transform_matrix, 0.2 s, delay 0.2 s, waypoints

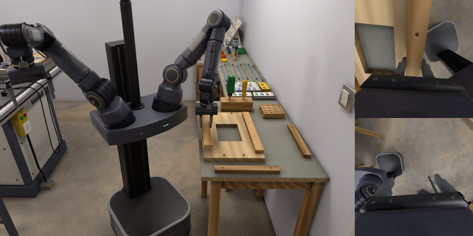R 206 -484 401, 0 0 -100, 0 -100 0, 110. L 268 248 70, 0 0 -100, -58 -81 0, 38. Base. Camera 1216 -540 810, -73 47 -49, 55 83 -2
right matrix: 1.000 0.000 -0.001 0.206 0.000 -1.000 0.000 -0.484 -0.001 0.000 -1.000 0.401; gripper: 0.110
left matrix: 0.814 -0.580 -0.003 0.268 -0.580 -0.814 0.003 0.248 -0.004 0.000 -1.000 0.070; gripper: 0.038
base: 0.000 0.000 0.000

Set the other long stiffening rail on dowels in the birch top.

right matrix: 1.000 0.000 -0.001 0.206 0.000 -1.000 -0.001 -0.484 -0.001 0.001 -1.000 0.401
left matrix: 0.815 -0.580 -0.003 0.265 -0.580 -0.815 0.003 0.249 -0.004 0.000 -1.000 0.061; gripper: 0.028
base: 0.000 0.000 -0.001
